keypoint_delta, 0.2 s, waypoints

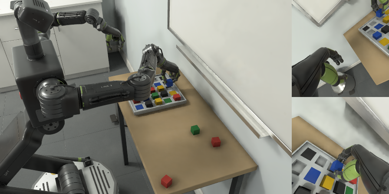R 98 842 1236, 0 100 1, 95 0 31, 25, tips 14 25 124, 24 65 125, 6 65 125, -10 43 56, -22 42 51. L -198 757 1458, 0 100 0, -95 0 -31, 37, tips 15 -21 124, 23 -73 125, 6 -73 125, -10 -41 66, -21 -39 59. Base. Camera 1669, -2 61 79, 100 3 0

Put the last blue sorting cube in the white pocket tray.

R502522502515500502487500494t502519495i499490497m499490495r500500500l501499501 L500500502504500498496500495t500500500i500500500m500500500r500500500l500500500 B500500500
